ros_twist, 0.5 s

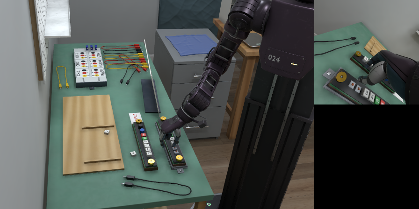R 268 -286 75, 0 0 -100, 70 -71 0, 16, tips 14 19 105, 12 60 106, 6 36 62, -8 34 55, -18 33 50. Base. Camera 1178 162 896, -73 -41 -54, -53 85 7

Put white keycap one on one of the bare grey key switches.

twist: {linear: {x: 0.014, y: -0.028, z: 0.008}, angular: {x: 0.00, y: 0.00, z: 0.01}}
gripper: {position: 0.016}
thumb: {thumb_x: 0.000, thumb_y: 0.000, thumb_z: -0.002}
index: {index_x: 0.000, index_y: 0.000, index_z: 0.000}
middle: {middle_x: 0.000, middle_y: 0.000, middle_z: 0.000}
ring: {ring_x: 0.000, ring_y: 0.000, ring_z: 0.000}
little: {little_x: 0.000, little_y: 0.000, little_z: 0.000}
cmd_vel: {linear: {x: 0.000, y: 0.000}, angular: {z: 0.000}}
